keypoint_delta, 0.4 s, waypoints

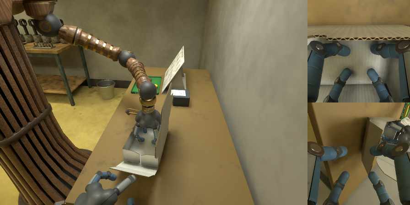R -112 546 304, 29 60 74, 69 -67 27, 75, tips 0 -47 179, 47 0 179, 0 47 179, -46 0 179. L -26 641 647, 1 100 2, -51 -1 86, 67, tips 0 47 176, 39 1 175, 0 -39 175, -42 0 176. Base. Camera 659, 0 55 84, 100 1 0

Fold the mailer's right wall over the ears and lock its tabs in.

R500525505503497501497503499t500501500i501500500m500500499r500499500 L498518501503502498508496491t500498501i504499502m500495502r499500501 B500500500
